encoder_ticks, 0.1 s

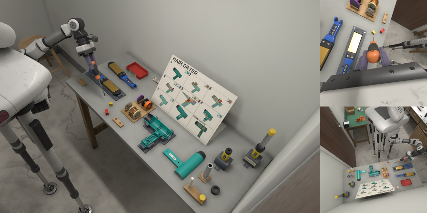R joints -62 84 57 118 52 100 4, 582 -48 197, -22 -51 -83, -90 -21 37, 31. Torso joints 507. Base. Camera -140 -793 1021, 60 27 -75, 48 -87 7
1348,3002,2700,3386,2636,3185,2093,31,507,0,0,2048

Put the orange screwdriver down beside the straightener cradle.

1330,2891,2705,3436,2655,3183,2369,26,508,0,0,2048
